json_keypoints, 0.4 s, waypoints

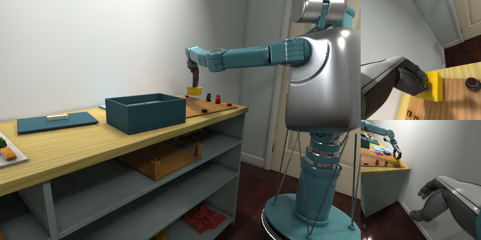R 499 -371 1042, -5 32 -95, 81 57 15, 48, tips 15 15 124, 21 78 126, 4 78 125. L 684 260 899, 0 0 -100, -73 69 0, 7, tips 15 -35 124, 25 -55 126, 6 -59 125. Base. Camera -435 1174 1068, 78 -56 -27, -58 -81 2
{"right": {"points": [504.9, -410.0, 1155.5, 471.3, -390.7, 1037.0, 526.4, -352.1, 1047.1], "thumb": [15.3, 15.5, 124.5], "index": [21.1, 78.4, 125.6], "middle": [4.1, 78.4, 125.3]}, "left": {"points": [683.6, 259.7, 1019.4, 674.2, 269.5, 899.5, 693.7, 251.0, 899.4], "thumb": [14.6, -35.1, 124.5], "index": [24.6, -55.0, 125.5], "middle": [5.7, -59.0, 125.4]}, "base": [0.0, 0.0, 0.000]}

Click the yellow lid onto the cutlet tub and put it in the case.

{"right": {"points": [504.9, -410.2, 1155.4, 471.2, -390.9, 1036.9, 526.4, -352.2, 1047.1], "thumb": [15.6, 14.8, 124.5], "index": [21.1, 78.5, 125.8], "middle": [4.2, 78.6, 125.4]}, "left": {"points": [605.5, 371.6, 1052.9, 596.1, 375.8, 932.9, 614.6, 367.7, 932.9], "thumb": [16.4, -48.3, 120.3], "index": [22.4, -48.4, 123.3], "middle": [5.8, -52.0, 122.4]}}
